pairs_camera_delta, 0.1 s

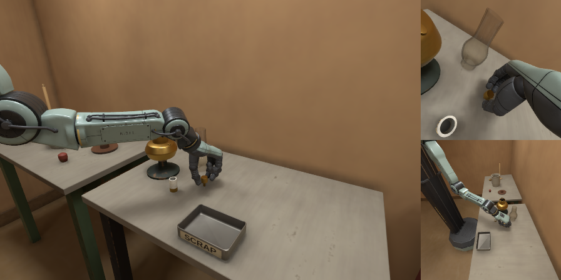R -20 130 806, 0 93 38, 73 -26 63, 33, tips 20 30 149, 31 82 150, 8 82 150, -13 49 75. Camera 463, -1 -92 -38

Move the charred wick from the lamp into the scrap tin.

position x=+0 y=-5 z=-2 grip=+3 thumb thumb_x=+0 thumb_y=-2 thumb_z=+0 index index_x=+0 index_y=+2 index_z=+0 middle middle_x=+0 middle_y=+2 middle_z=+0 ring ring_x=+0 ring_y=+0 ring_z=+3
